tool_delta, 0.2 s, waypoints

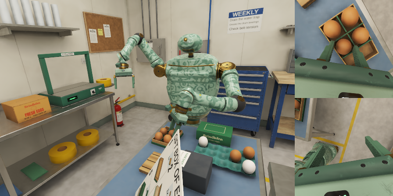R -172 255 1057, -1 94 -33, -100 0 5, 110. L 109 451 759, -36 93 -6, -18 0 98, 50. Base. Camera 501, -2 31 95, 100 6 0

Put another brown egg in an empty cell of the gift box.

R500500500500500500500 L506482444500499499500 B500501500
